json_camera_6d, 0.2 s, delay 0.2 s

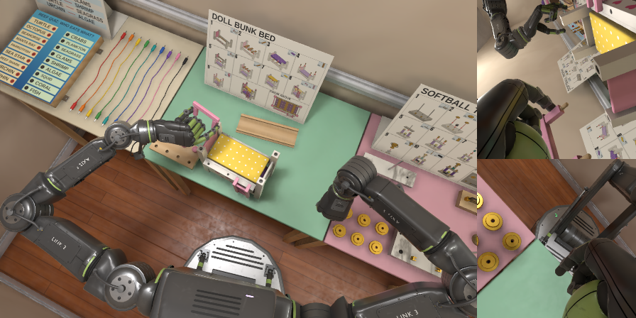R 274 117 880, 11 -11 99, -21 97 13, 40, tips 15 9 124, 15 85 126, 6 44 74, -10 40 66, -21 39 60. L -99 -109 857, 63 -60 50, -77 -57 28, 53, tips 15 0 124, 15 -92 126, 6 -45 62, -11 -42 56, -22 -42 51. Base. Camera 1829, -1 -31 -95
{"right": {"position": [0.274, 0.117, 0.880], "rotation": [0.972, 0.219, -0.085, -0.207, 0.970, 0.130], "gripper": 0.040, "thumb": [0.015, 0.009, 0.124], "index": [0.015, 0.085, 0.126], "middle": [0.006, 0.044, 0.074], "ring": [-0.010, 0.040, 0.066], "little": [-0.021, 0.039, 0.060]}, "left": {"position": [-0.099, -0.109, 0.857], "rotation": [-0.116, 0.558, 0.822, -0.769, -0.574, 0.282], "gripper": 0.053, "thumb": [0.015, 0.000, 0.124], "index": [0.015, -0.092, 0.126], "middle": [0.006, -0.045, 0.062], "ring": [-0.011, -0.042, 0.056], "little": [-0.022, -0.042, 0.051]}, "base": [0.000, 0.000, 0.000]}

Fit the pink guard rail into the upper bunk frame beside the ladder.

{"right": {"position": [0.276, 0.118, 0.880], "rotation": [0.972, 0.219, -0.084, -0.207, 0.970, 0.129], "gripper": 0.040, "thumb": [0.015, 0.009, 0.124], "index": [0.015, 0.085, 0.126], "middle": [0.006, 0.044, 0.074], "ring": [-0.010, 0.041, 0.066], "little": [-0.021, 0.039, 0.060]}, "left": {"position": [-0.097, -0.109, 0.856], "rotation": [-0.117, 0.557, 0.822, -0.769, -0.574, 0.280], "gripper": 0.038, "thumb": [0.016, -0.017, 0.125], "index": [0.016, -0.075, 0.126], "middle": [0.006, -0.045, 0.063], "ring": [-0.011, -0.043, 0.055], "little": [-0.021, -0.041, 0.051]}, "base": [-0.026, -0.101, 0.154]}
